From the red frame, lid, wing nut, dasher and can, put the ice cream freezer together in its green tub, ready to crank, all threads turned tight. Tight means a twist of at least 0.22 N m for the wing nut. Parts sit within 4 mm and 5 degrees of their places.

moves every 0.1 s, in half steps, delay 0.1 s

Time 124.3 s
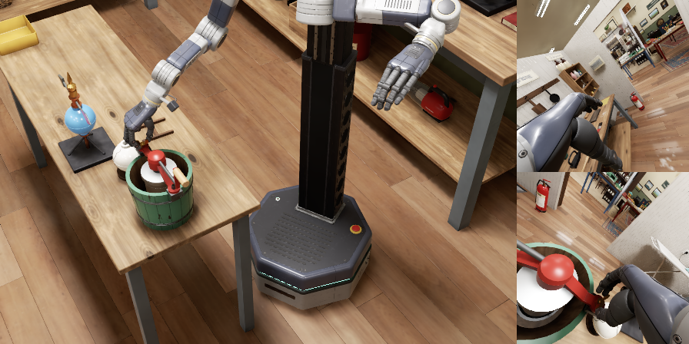C545 R405845633500600500413500450022t509527624i524563626m507565626r490541566l478539559e457803719 L572739550470588464555547569096t515512623i521394624m504394625r487393622l472396602e533708604

R504498501500486500500t519499498i500513500m498507498
R504498501500474500500t520494498i500515500m498513498
R504498501501470498500t519492498m498513498e482488519
R511498498501466498500t514493498m500509500
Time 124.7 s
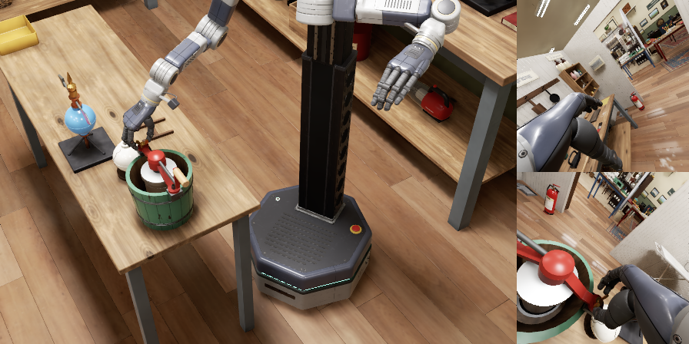C545 R404845634499600500419499441035t517523624i524574626m505572624r490541566l478539559e457803721 L572739550470588464555547569096t515512623i521394624m504394625r487393622l472396602e533708604

R506500502502466501500t499495501m501503502
R505494504500466500500t488496502
R502474505501466498500t486498502m501499501
R502452507500468500500e453468521
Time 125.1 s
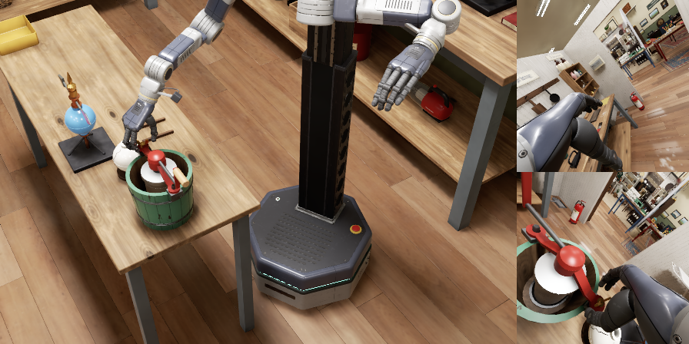C545 R406844633500600500437500423049t525515624i524579626m506580625r490541566l478539559e453800726 L573740550470588464555547569096t515512623i521394624m504394625r487393622l472396602e533708604

R503436508
R512426513501500498500
R525418523501514498500
R536414533500524500500
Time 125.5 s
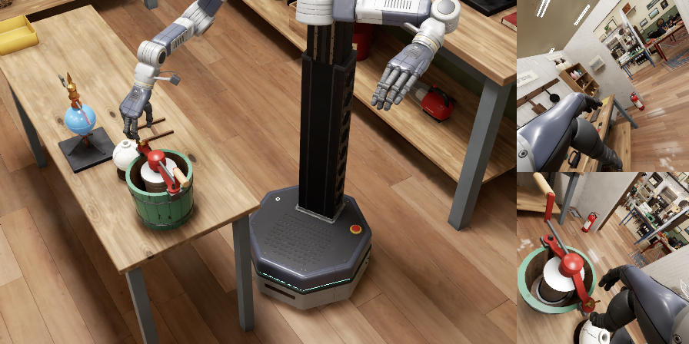C545 R407831635500600500447500415049t516515624i524579626m506579625r490541566l478539559e447795729 L572739550470588464555547569096t515512623i521394624m504394625r487393622l472396602e533708604

R545414539500528500500e508502507
R544418541500528500500e497498501
R536432535500524500500e491496495
R527450525501518498500
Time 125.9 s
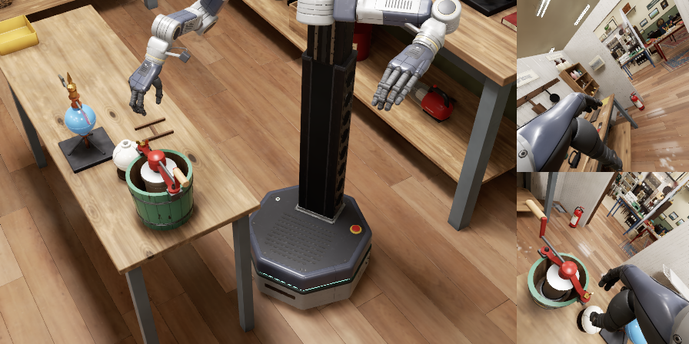C545 R416813642499600500432500426049t515515624i524579626m506579625r490541566l478539559e449795731 L573740550470588464555547569096t515512623i521394624m504394625r487393622l472396602e533708604

R515474512501510498500
R505492504
R501498503
hold
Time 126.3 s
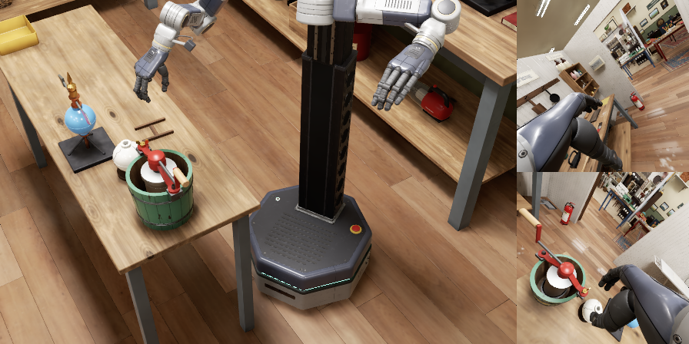C545 R419806645500600500426500432049t515515624i524579626m506579625r490541566l478539559e447795730 L572740550470588464555547569096t515512623i521394624m504394625r487393622l472396602e533709604

hold
hold
hold
hold
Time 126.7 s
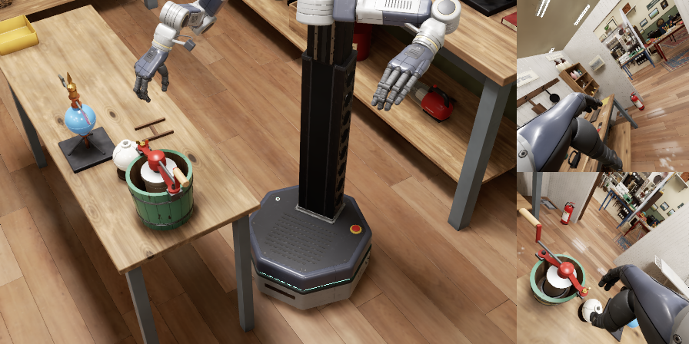C545 R419806646500600500426500432049t515515624i524579626m506579625r490541566l478539559e447795730 L572740550470588464555547569096t515512623i521394624m504394625r487393622l472396602e533709604

hold
hold
hold
hold
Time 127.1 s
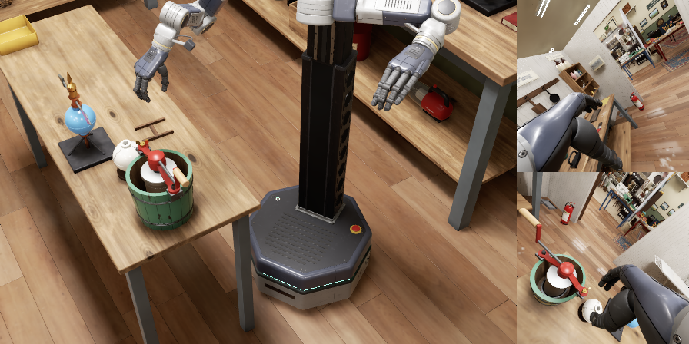C545 R419806646500600500426500432049t515515624i524579626m506579625r490541566l478539559e447795730 L572740550470588464555547569096t515512623i521394624m504394625r487393622l472396602e533709604

done
